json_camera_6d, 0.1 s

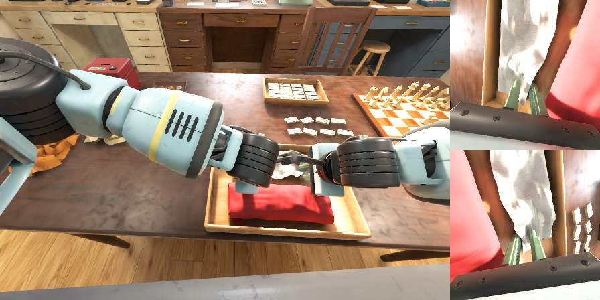R 223 62 467, 1 19 98, 4 -98 19, 19. L 50 57 472, 2 19 98, -4 98 -19, 19. Base. Head -3 52. Camera 431, 0 -62 -79
{"right": {"position": [0.223, 0.062, 0.467], "rotation": [-0.999, -0.034, 0.016, 0.037, -0.981, 0.192], "gripper": 0.019}, "left": {"position": [0.050, 0.057, 0.472], "rotation": [0.999, 0.038, -0.030, -0.043, 0.981, -0.188], "gripper": 0.019}, "base": [0.000, 0.000, 0.000], "head": [-0.052, 0.908]}

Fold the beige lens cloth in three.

{"right": {"position": [0.223, 0.060, 0.461], "rotation": [-0.999, -0.034, 0.017, 0.037, -0.977, 0.208], "gripper": 0.019}, "left": {"position": [0.050, 0.056, 0.465], "rotation": [0.999, 0.038, -0.031, -0.044, 0.978, -0.205], "gripper": 0.019}, "base": [0.000, 0.000, 0.000], "head": [-0.051, 0.908]}
